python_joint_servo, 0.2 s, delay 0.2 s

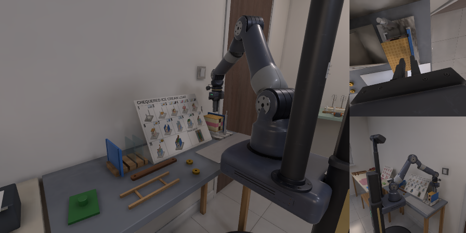R joints 25 42 78 -1 60 -35, 510 -213 155, 0 -1 -100, 18 -98 1, 16. Torso joints 526. Base. Camera -186 622 385, 78 -57 -25, -59 -81 0
arm.servo_j([0.438, 0.729, 1.366, -0.010, 1.041, -0.615])
arm.gripper.move(0.016)
torso.move(0.526)
base.move(0.000, 0.000, 0.000)

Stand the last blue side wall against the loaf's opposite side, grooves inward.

arm.servo_j([0.238, 0.566, 1.494, -0.010, 1.081, -0.879])
